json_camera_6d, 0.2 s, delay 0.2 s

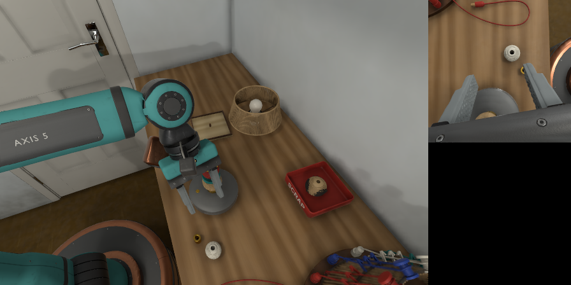R -20 123 490, 30 86 41, -86 42 -28, 60. Camera 1441, -7 -65 -76
{"arm": {"position": [-0.020, 0.123, 0.490], "rotation": [0.411, 0.268, -0.871, -0.863, 0.424, -0.276], "gripper": 0.060}}

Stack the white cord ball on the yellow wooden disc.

{"arm": {"position": [-0.009, 0.228, 0.530], "rotation": [0.409, 0.265, -0.873, -0.862, 0.425, -0.275], "gripper": 0.060}}
